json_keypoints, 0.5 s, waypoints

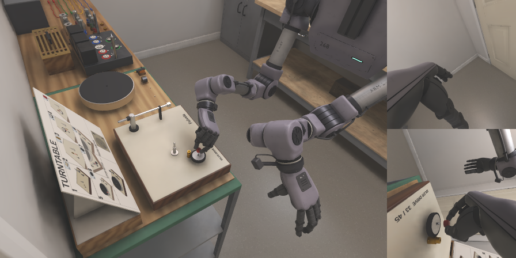R 598 -132 989, 68 9 -73, 6 98 18, 2, tips 14 34 124, 21 59 125, 5 45 63, -12 43 56, -28 40 51. L 592 221 1058, 1 0 -100, -15 -99 0, 96, tips 15 12 123, 26 -105 124, 5 -106 125, -16 -106 122, -40 -102 103. Base. Camera 1001 296 1697, -45 -52 -72, -78 63 4
{"right": {"points": [516.9, -142.8, 1076.8, 597.4, -143.0, 987.1, 598.8, -120.9, 991.2], "thumb": [13.8, 34.2, 124.0], "index": [21.5, 58.7, 125.0], "middle": [5.0, 44.6, 63.0], "ring": [-11.8, 42.8, 55.9], "little": [-27.8, 40.4, 51.1]}, "left": {"points": [591.0, 221.5, 1178.0, 583.8, 164.0, 1058.0, 600.6, 278.8, 1058.0], "thumb": [15.0, 12.0, 123.1], "index": [25.9, -105.4, 124.4], "middle": [5.0, -106.2, 125.3], "ring": [-16.1, -106.4, 121.7], "little": [-39.7, -102.0, 103.2]}, "base": [0.0, 0.0, 0.000]}

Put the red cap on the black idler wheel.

{"right": {"points": [517.1, -144.9, 1069.3, 597.9, -142.3, 980.0, 599.3, -122.2, 984.3], "thumb": [17.8, 45.2, 121.0], "index": [20.5, 48.5, 121.1], "middle": [5.0, 44.6, 63.4], "ring": [-11.6, 42.8, 55.9], "little": [-27.6, 40.6, 51.2]}, "left": {"points": [591.2, 221.4, 1178.0, 584.0, 163.9, 1058.0, 600.9, 278.6, 1058.0]}, "base": [0.0, -0.1, 0.000]}
